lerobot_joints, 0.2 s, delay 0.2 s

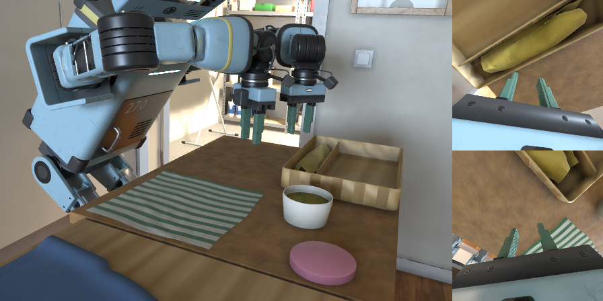R joints 139 34 -96 103 102 -89 16, 506 -140 899, 0 0 -100, 79 -61 0, 40. L joints 138 7 -99 68 105 -89 17, 588 16 897, 0 0 -100, -67 -74 0, 40. Torso joints 297. Base. Camera 785 -975 1129, -36 89 -29, 92 39 5
{"right_j1.pos": 139.0, "right_j2.pos": 34.1, "right_j3.pos": -96.2, "right_j4.pos": 103.1, "right_j5.pos": 102.5, "right_j6.pos": -89.5, "right_j7.pos": 15.8, "right_grip.pos": 37, "left_j1.pos": 137.6, "left_j2.pos": 7.5, "left_j3.pos": -98.7, "left_j4.pos": 68.2, "left_j5.pos": 105.0, "left_j6.pos": -88.7, "left_j7.pos": 17.4, "left_grip.pos": 37, "t1.pos": 296.9, "forward.pos": 0.0, "left.pos": 0.0, "turn_left.pos": 0.0}

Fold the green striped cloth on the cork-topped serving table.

{"right_j1.pos": 141.8, "right_j2.pos": 37.1, "right_j3.pos": -97.1, "right_j4.pos": 114.5, "right_j5.pos": 104.6, "right_j6.pos": -87.5, "right_j7.pos": 37.6, "right_grip.pos": 37, "left_j1.pos": 139.1, "left_j2.pos": 3.0, "left_j3.pos": -100.0, "left_j4.pos": 68.2, "left_j5.pos": 107.6, "left_j6.pos": -87.2, "left_j7.pos": 39.2, "left_grip.pos": 37, "t1.pos": 295.4, "forward.pos": 0.1, "left.pos": 0.2, "turn_left.pos": 0.0}
